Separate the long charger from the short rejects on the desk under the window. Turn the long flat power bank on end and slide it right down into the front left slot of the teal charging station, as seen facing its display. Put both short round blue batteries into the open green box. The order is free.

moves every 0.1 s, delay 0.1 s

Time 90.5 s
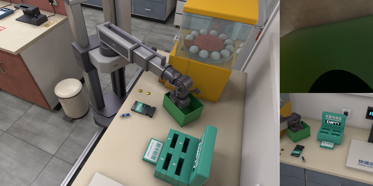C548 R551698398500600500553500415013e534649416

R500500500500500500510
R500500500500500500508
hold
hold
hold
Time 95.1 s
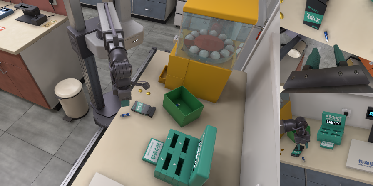C548 R484669387500600500521500402042e478620411

R500517500e500517500
R500526500e500523500
R500532500e500526500
R500532500e500526500
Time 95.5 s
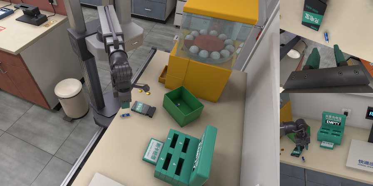C548 R484676387500600500521500402042e478628411

R500532500e500526500
R500529500e500525500
R500522500e500522500
hold
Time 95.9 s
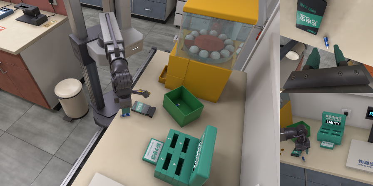C548 R484686387500600500521500402042e478638411

hold
hold
hold
hold
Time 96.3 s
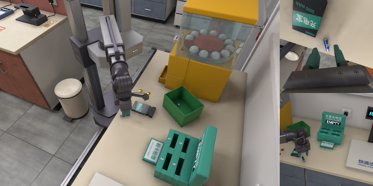C548 R484688387500600500521500402042e478639411

R500501500
R500507500e500507500
R500516500e500516499
R500524500e500523499
R500526500e500526499
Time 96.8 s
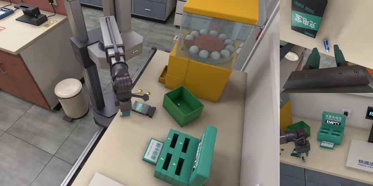C548 R484690387500600500521500402042e478641411

R500522500e500522499
R500513500e500513499
hold
hold
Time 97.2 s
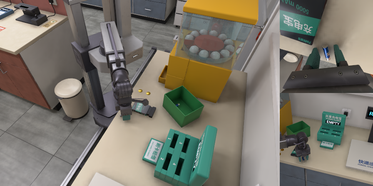C548 R484698387500600500521500402042e478650411

R500499500500500500460
R500500500500500500460
R500500500500500500460
R500500500500500500460
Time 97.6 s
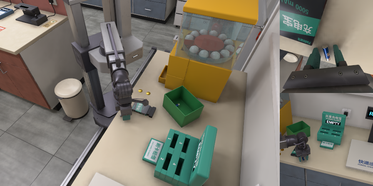C548 R484698387500600500521500402035e478649411

hold
hold
hold
hold
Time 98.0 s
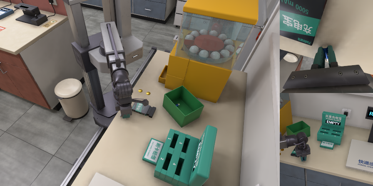C548 R484698387500600500521500402013e478649411

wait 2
R500499500
R500495500e500495499
R500488500e500488499
R500479500e500481499
R500472500e500476499
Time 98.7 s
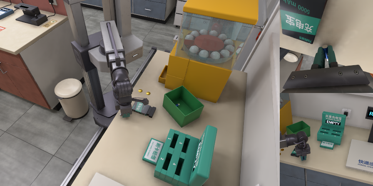C548 R484696387500600500521500402013e478648411

R500467500e500474499
R500468500e500474499
R500468500e500475499
R500468500e500475499
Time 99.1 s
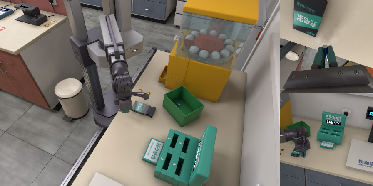C548 R484685387500600500521500402013e478638411

R500468500e500474499
R500468500e500475499
R500469500e500475499
R500473500e500475500
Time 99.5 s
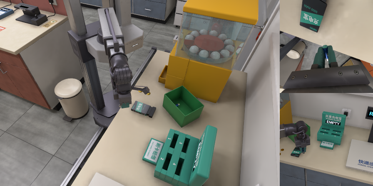C548 R484675387500600500521500402013e478628411

R500480500e500480500
hold
hold
hold
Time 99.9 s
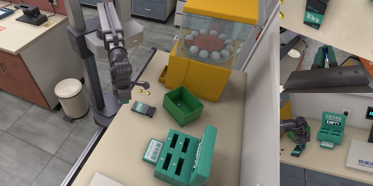C548 R484669387500600500521500402013e478620411

R506501501500499500500
R514500502500498500500
R528500503500496500500
R541500503501494500500
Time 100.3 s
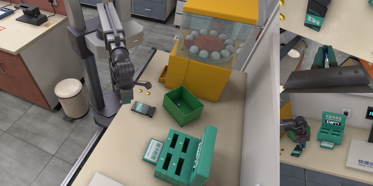C548 R487669387499600500522500403013e480621411

R553500504501492500500
R560500505500492499500
R564500506500491499500
R566500506500491499500
